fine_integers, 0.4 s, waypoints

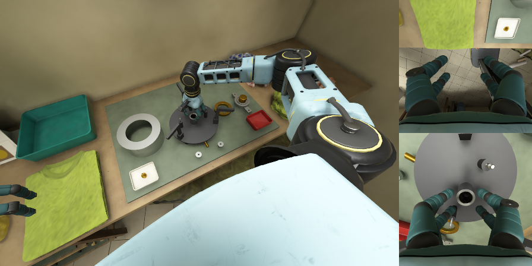R 490 -258 111, 0 0 -100, 92 40 0, 39, tips 19 -28 131, 19 28 131, -19 28 131, -19 -28 131. L 346 294 313, 0 -3 -100, -11 -99 3, 62, tips 19 39 131, 19 -39 131, -19 -39 131, -19 39 131. Base. Head -34 59. Camera 109 -37 663, 43 -29 -86, -56 -83 0
48996,-25843,11108,17231,26229,16,3931,1860,-2778,13135,1857,2773,13145,-1857,2808,13113,-1857,-2764,13085,34615,29400,31335,31114,-1746,28,6170,1857,3898,13122,1857,-3892,13114,-1857,-3862,13121,-1857,3860,13126,0,0,0,-5913,10297

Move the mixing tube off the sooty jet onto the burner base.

48999,-25892,8850,17229,26235,15,3971,1860,-2796,13166,1857,2812,13151,-1857,2758,13133,-1857,-2856,13138,34642,29424,31320,31112,-1747,28,6209,1857,3918,13123,1857,-3843,13116,-1857,-3837,13121,-1857,3894,13127,-8,2,-4,-5910,10292
